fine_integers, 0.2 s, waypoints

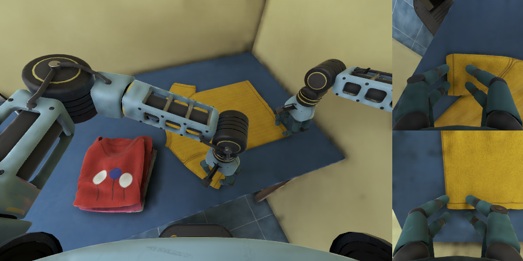R 477 -326 36, 0 0 -100, 95 32 0, 28, tips 19 -22 131, 19 22 131, -19 22 131, -19 -22 131. L 305 -71 35, 0 0 -100, 58 82 -1, 28, tips 19 21 131, 19 -22 131, -19 -22 131, -19 22 131. Base. Head 0 56. Camera 125 -2 536, 56 0 -83, 0 -100 0
47665,-32619,3611,-18299,-25514,-24,2782,1850,-2225,13119,1857,2176,13088,-1857,2210,13131,-1857,-2159,13084,30535,-7115,3545,-9540,-29916,90,2770,1879,2148,13057,1857,-2242,13120,-1857,-2174,13143,-1857,2243,13132,0,0,0,-2,9785

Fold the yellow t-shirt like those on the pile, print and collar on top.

47661,-32505,3221,-18303,-25514,-24,2758,1850,-2232,13116,1857,2187,13082,-1857,2220,13126,-1857,-2169,13078,30524,-7105,3099,-9544,-29917,90,2741,1881,2170,13062,1857,-2210,13062,-1857,-2163,13149,-1857,2232,13138,0,3,-1,-4,9784
